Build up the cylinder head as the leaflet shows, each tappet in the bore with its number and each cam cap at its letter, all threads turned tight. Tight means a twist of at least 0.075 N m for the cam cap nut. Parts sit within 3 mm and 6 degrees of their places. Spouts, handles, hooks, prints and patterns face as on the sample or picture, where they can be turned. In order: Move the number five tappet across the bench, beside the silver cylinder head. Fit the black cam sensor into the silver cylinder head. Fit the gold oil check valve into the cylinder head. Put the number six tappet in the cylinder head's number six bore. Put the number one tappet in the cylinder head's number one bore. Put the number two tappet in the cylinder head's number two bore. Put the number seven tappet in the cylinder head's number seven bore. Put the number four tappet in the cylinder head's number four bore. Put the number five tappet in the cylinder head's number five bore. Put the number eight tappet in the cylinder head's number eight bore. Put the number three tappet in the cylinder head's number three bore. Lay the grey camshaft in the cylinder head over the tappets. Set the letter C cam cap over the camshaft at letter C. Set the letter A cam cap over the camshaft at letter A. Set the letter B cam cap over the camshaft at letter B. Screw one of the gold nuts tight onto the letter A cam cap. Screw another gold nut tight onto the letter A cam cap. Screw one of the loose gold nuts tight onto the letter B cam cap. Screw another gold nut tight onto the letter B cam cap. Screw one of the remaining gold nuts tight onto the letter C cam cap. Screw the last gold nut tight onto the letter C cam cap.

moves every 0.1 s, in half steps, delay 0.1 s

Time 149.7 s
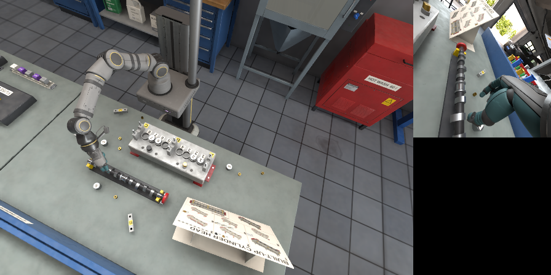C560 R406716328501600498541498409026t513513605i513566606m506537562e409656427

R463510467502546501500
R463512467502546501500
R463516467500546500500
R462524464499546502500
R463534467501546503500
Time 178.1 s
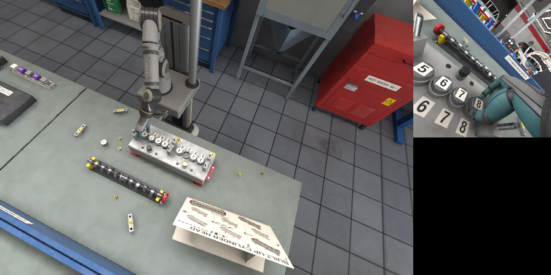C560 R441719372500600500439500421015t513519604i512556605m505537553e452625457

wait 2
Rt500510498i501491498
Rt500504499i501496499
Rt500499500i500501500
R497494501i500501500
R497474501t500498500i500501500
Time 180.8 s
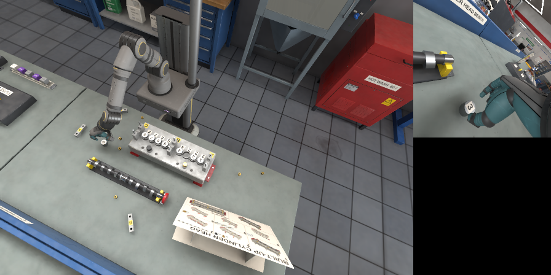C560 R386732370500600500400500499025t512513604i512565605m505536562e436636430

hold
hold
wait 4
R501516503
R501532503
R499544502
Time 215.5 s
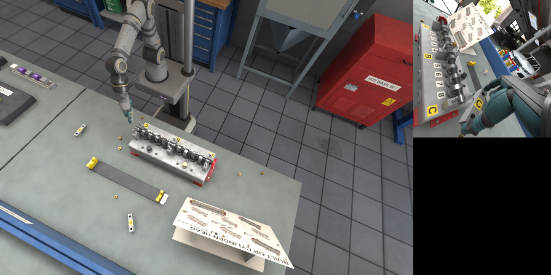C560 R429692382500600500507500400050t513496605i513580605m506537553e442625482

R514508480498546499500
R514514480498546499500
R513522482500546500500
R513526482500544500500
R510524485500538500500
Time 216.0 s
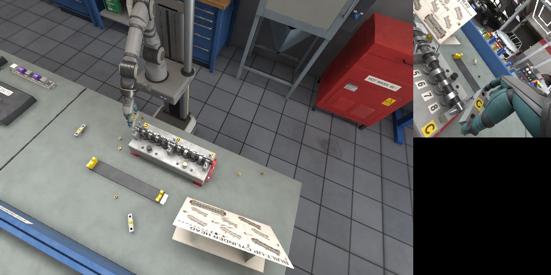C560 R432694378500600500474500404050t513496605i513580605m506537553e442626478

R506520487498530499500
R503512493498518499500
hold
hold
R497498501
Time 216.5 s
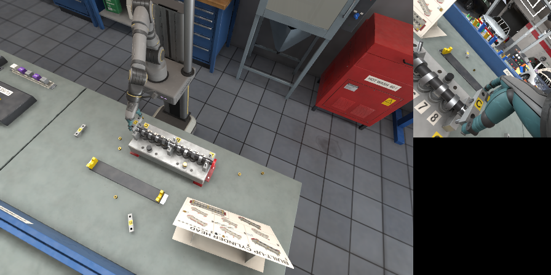C560 R434698376500600500458500409050t513496605i513580605m506537553e442626476

Rt501513502
hold
R496504500
R494508499500502500500
R494512499
R496512498
R498512499
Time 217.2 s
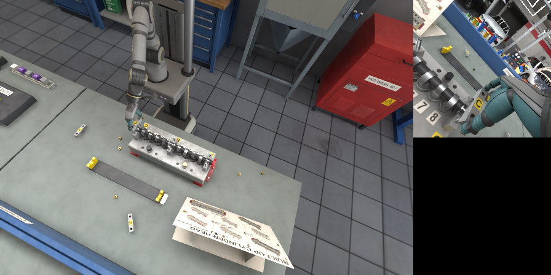C560 R433699376500600500457500410050t513496605i513580605m506537553e442626475

R498512499
R498512499
R497512501
R497512501
R497512501
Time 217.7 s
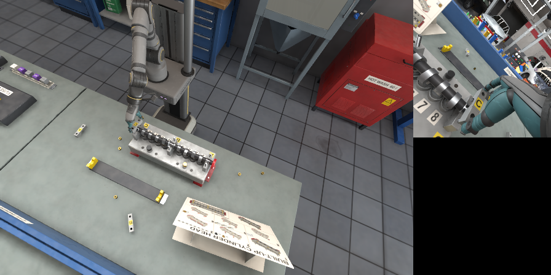C560 R433702376500600500457500410050t513496605i513580605m506537553e441627474

R498512499
R498512499
R500512500
R500512500
R497512501
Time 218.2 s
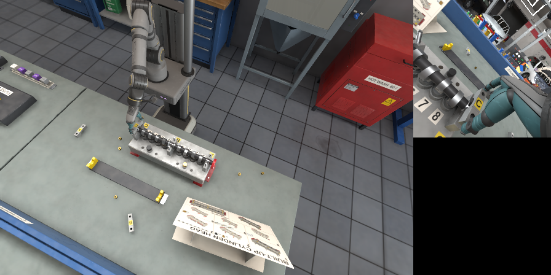C560 R433705376500600500457500410050t513496605i513580605m506537553e441627473

R497514501
R497514501
R500512500
R498508499
hold
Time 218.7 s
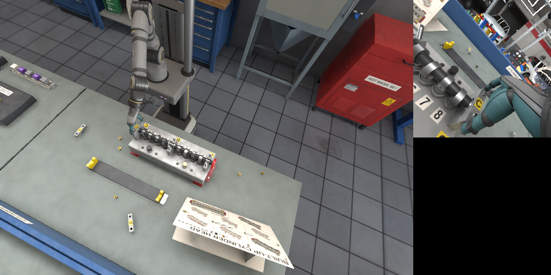C560 R433708376500600500457500410050t513496605i513580605m506537553e441627472

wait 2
Rt500507501i500493501
Rt500501500i500499500
Rt500499500i500501500
R497496501t500499500i500501500
R494478504t500498500i500502500
R482462509t500498500i500502500
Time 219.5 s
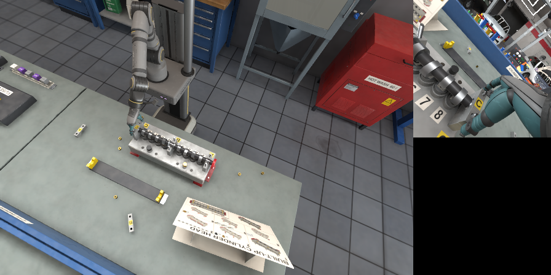C560 R433707376500600500457500410054t513494604i513583605m506537553e441627472

R453458524t500496499i500507499m500499503
R421468540500498500500m500499506
R396486550m500499506
R386500556m500500505
R384512557m500500504
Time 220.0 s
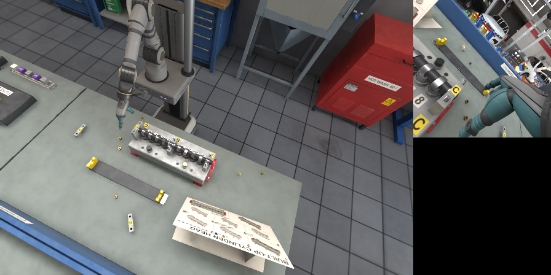C560 R417702384500600499458500409060t513490603i513589604m506536559e441626480

R385518560502498501500
R385520560
R385522558
R389528555500498500500
R398532551
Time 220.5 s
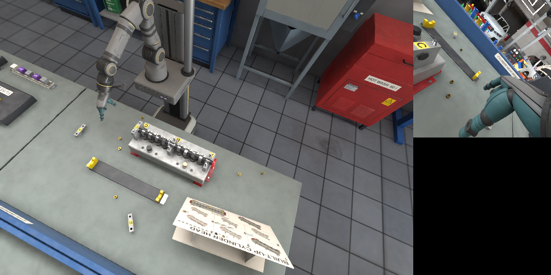C560 R393706397500600500459500409060t513490603i513589604m506536562e438626481

R416530541
R436524531
R463514518
hold
hold
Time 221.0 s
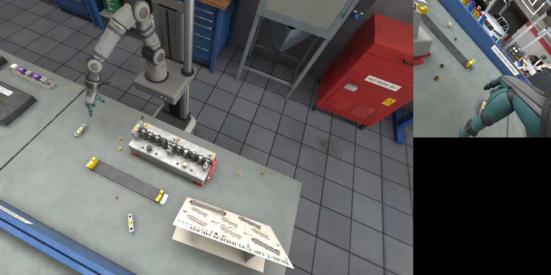C560 R380711403500600500459500409060t513490603i513589604m506536562e434626479

hold
B500501500
B503506500
B509516500
B516529500
B522540500
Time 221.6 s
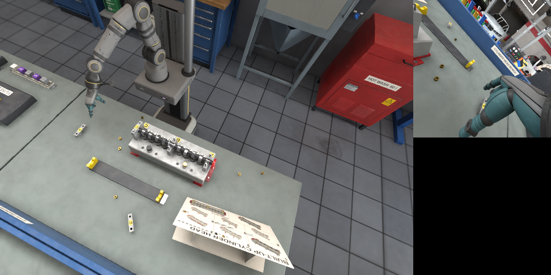C560 R382711400500600499459500409060t513490603i513589604m506536562e438626473

B527549500
B530554500
B532557500
B532557500
B530554500
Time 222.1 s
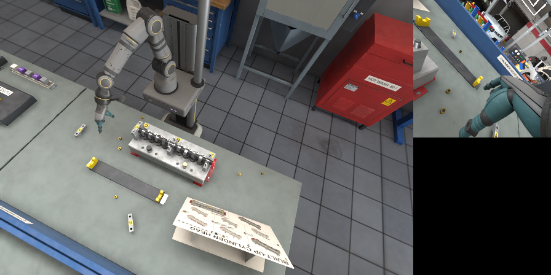C560 R399711378500600500459500409060t513490603i513589604m506536562e453626453

B526548500
B522540500
B516529500
R496500503 B510517500
hold
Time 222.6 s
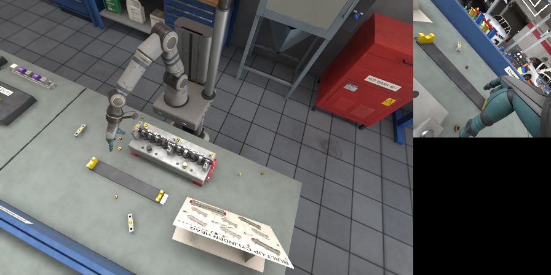C560 R415711355500600500459500409060t513490603i513589604m506536562e469626431

hold
hold
hold
hold
hold
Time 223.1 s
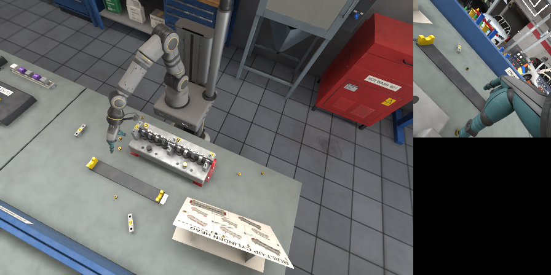C560 R415711355500600500459500409060t513490603i513589604m506536562e469626431

hold
R480500510
R456502521
R426510538
R407518546500498500500
R393526553
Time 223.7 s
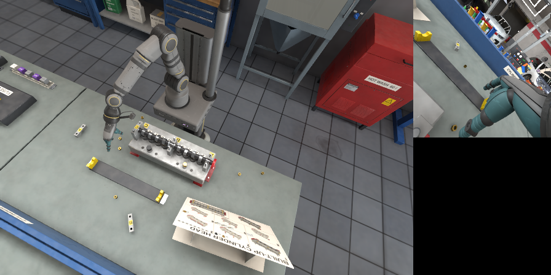C560 R409711358500600500459500409060t513490603i513589604m506536562e467627430

R389532555500498500500
R388536557500498500500
R388538557
R388538557
R389538555
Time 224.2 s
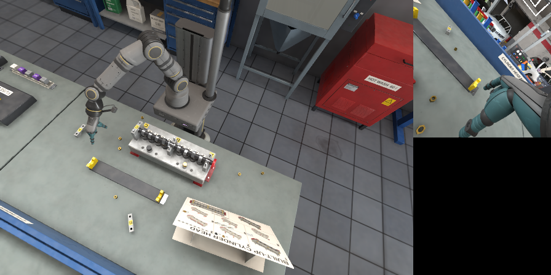C560 R383719371501600500461500408060t513490603i513589604m506536562e450633424

R389540555499498502500
R392542554
R394544553
R403546549
R423542540
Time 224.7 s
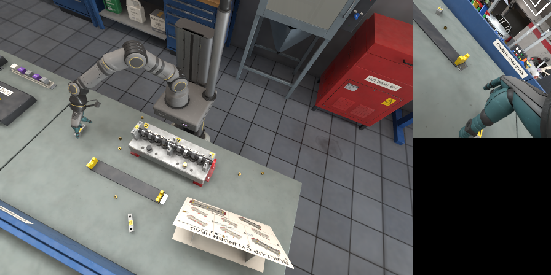C560 R360728383500600500462500407060t513490603i513589604m506536562e433646423

R444534529502498501500
R468520516
hold
hold
hold
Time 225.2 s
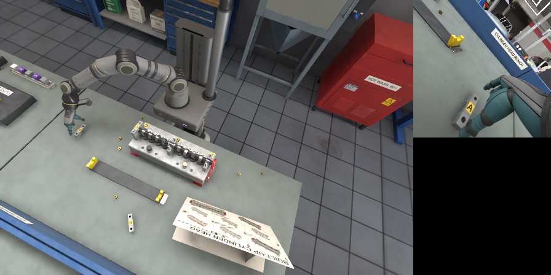C560 R350734388500600500463501407060t513490603i513589604m506536562e427653424

R501516498
R501534498
R502546501
R502542501
R502528501
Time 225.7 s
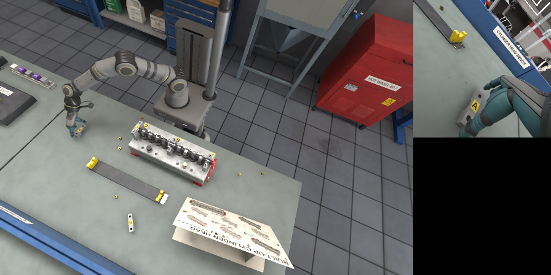C560 R350739388500600500463500407060t513490603i513589604m506536562e425655424

hold
hold
hold
Rt499502501i500492502
R500498500500502500500t499504501i500490502
Rt500505501
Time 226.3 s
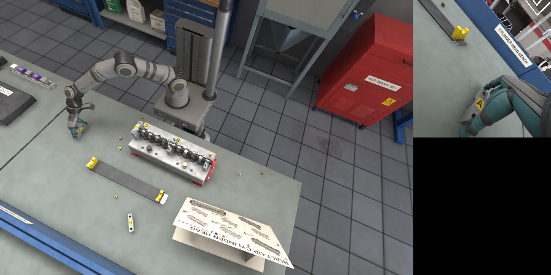C560 R350742388500600500463500407056t513491604i513583605m506536562e424656424

R500498500500500500500t500505501i500495500
Rt500502501i500499501
Rt500506502i500494501m500500499
Rt500510503i500489502m500500497
Ri500488501
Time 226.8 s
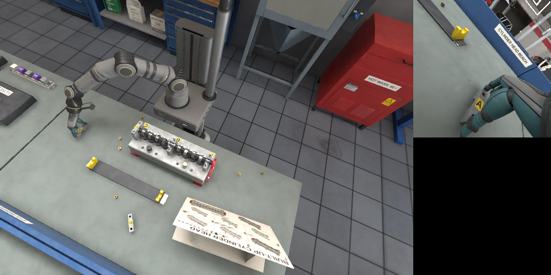C560 R350742388500600500463500407052t513494604i513580606m506536561e425656424

Rt500511502m500500497
R501496498i501489501m500500497
R505478494
R518456486m500500497
R544438468
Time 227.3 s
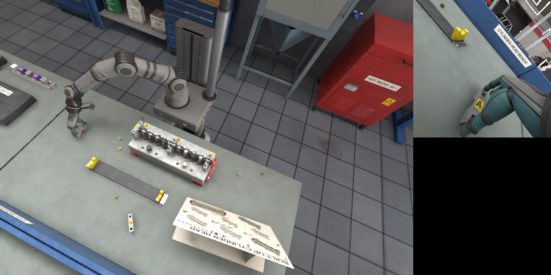C560 R351739387500600500463500407051t513494605i513579606m506536557e426654424

R573434451
R596438435m500500498
R607444430500502500500
R611450427
R613454428m500501499
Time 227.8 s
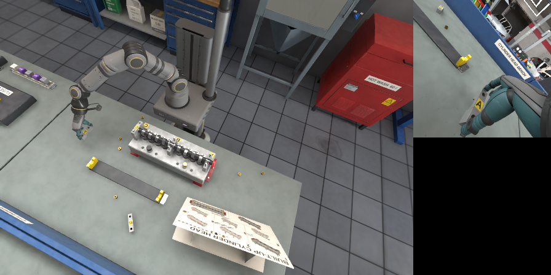C560 R368727376500600500462500408051t513494605i513579606m506536554e438642422

R613456430
R613458430
R614458433
R616458434
R618456439
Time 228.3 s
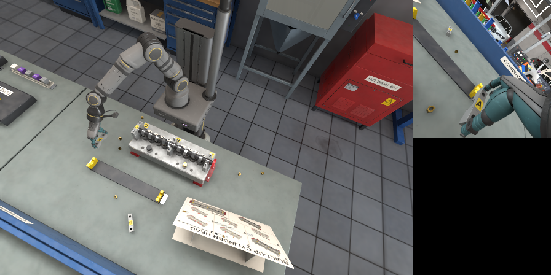C560 R393718361499600500461500408051t513494605i513579606m506537553e455632423

R619456442498502499500
R622456445
R623456448
R624456451
R625456456501502498500
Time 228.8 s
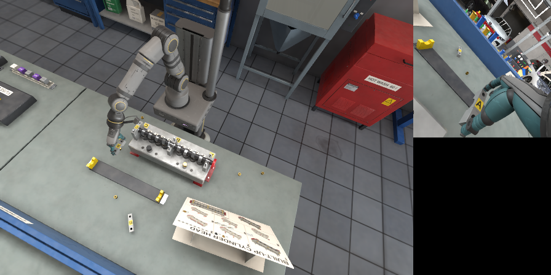C560 R422707348499600500461499408051t513494605i513579606m506537553e471626430

R626456461
R628456464
R628456469
R629458471
R629458476
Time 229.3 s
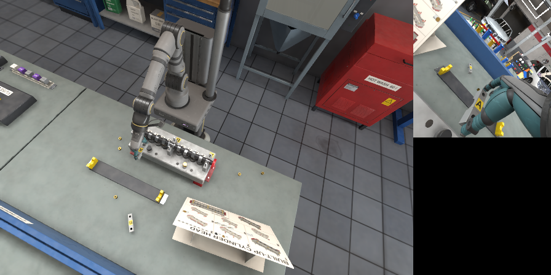C560 R447699341500600500460500408051t513494605i513579606m506537553e476625436

R632462479500502500500
R635472483
R638482486
R638492489499502497500
R638500491
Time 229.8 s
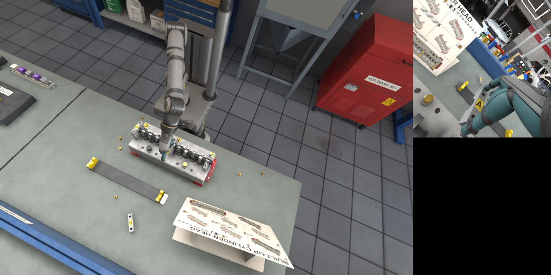C560 R480692337499600500459500409051t513494605i513579606m506537553e480625437

R639504494
R638508495
R634512498
R627518499501502498500
R605522499
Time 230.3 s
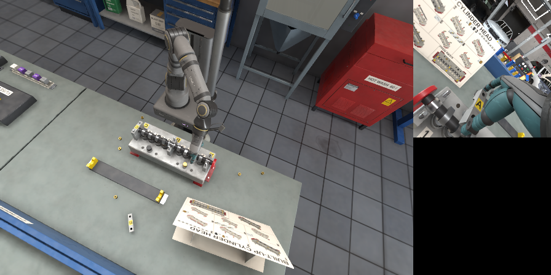C560 R507694336500600500459500409051t513494605i513579606m506537553e481626430

R578524500
R542516500
hold
R500500500498500499500t501509502m500501499
hold
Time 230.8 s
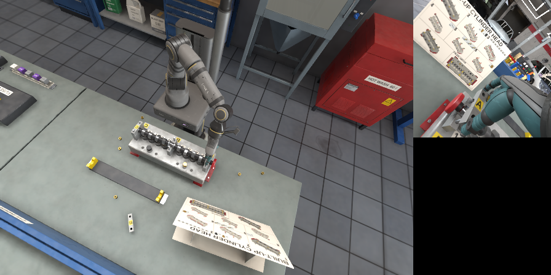C560 R520698336500600500458500409052t513494605i513579606m506538553e484628421

hold
hold
R496502498501500503500
R495508497
R495512497500500504500
R496512498
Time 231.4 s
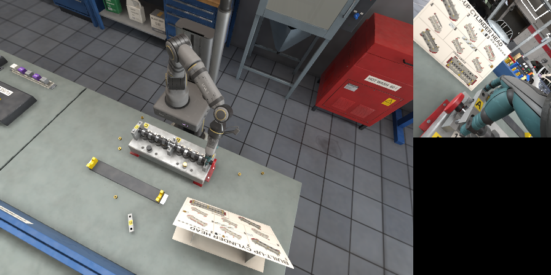C560 R520699336499600500458500409053t513494605i513579606m506538552e484629420

R498512499
R498512499
R497512501
R497512501
R497512501
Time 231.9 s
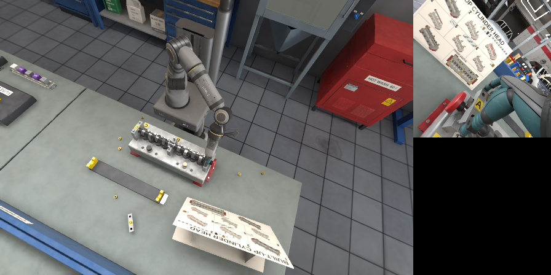C560 R520702335498600500458499409053t513494605i513579606m506538552e484629419

R498512499
R498512499
R498512499
R497512501
R497510501
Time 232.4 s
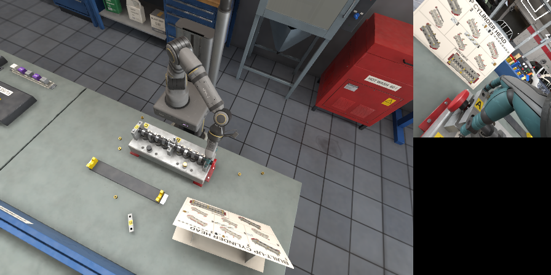C560 R520705335498600500458499409053t513494605i513579606m506538552e484629418

R497510501
R498512499
R498512499
R498512499
R497508501
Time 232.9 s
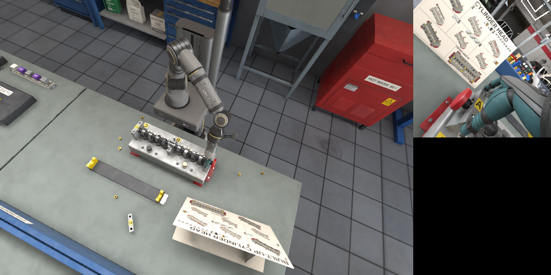C560 R520707335498600500458499409053t513494605i513579606m506538552e484630417

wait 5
R496500500
hold
hold
Rt499510502
hold
hold
Rt499506502i500494501
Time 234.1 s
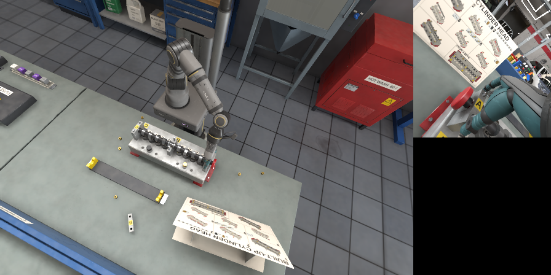C560 R519708336498600500458499409053t513494605i513579606m506538552e484630417

Rt500501500i500499500
Rt501500500i500501500
R496496500t500499500i500501500
R492476498500498500500t500498499i500502500
R483452494500494500500i500502500
R455438483502484505500i500506499m500499503
R421440471504472511500t499498500i500506499m500499505
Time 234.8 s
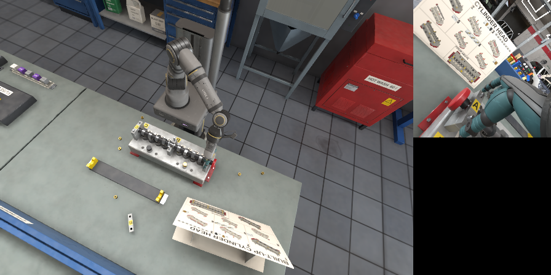C560 R519705335498600500459499409057t514491604i513582606m506538552e484629419

R394460458505462513500
R382482450504458515500i500502499m500500505
R379508446503458517500m500500505
R380528444502458519500i500501500
R383544439502462519500i500501500m499500503
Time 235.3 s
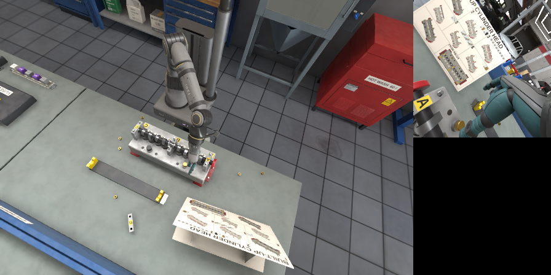C560 R495698325487599501487499401061t513489603i513588604m506537560e478628422

R386552436500464518500
R393556431498468517500
R397558428498472517500
R402558422498476517500
R404556418498480517500
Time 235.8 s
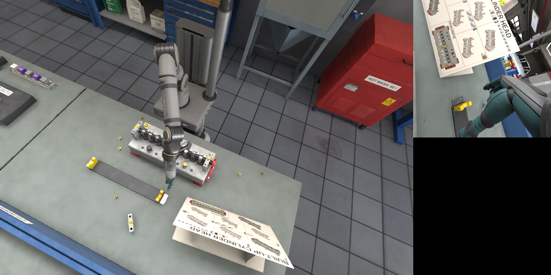C560 R472710311474597497512500401061t513489603i513589604m505537562e469634408

R409556412497484516500
R413556409497486516500
R419558405495490515500
R423558403494492517500
R429562404494494517500
